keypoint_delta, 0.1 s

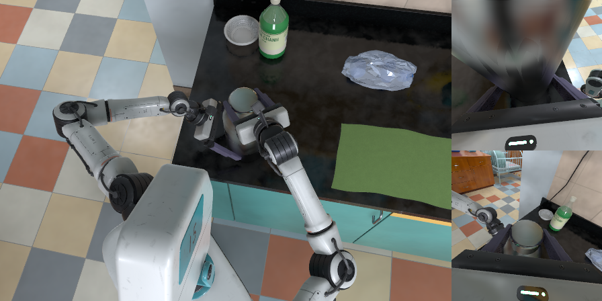R -16 979 554, -34 52 78, 92 -1 40, 82. L -29 1231 549, 69 71 -14, -20 0 -98, 122. Camera 1279, -6 92 38, 100 6 0

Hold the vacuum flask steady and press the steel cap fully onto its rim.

R500516502510502501492503493 L499499500504499511499498491
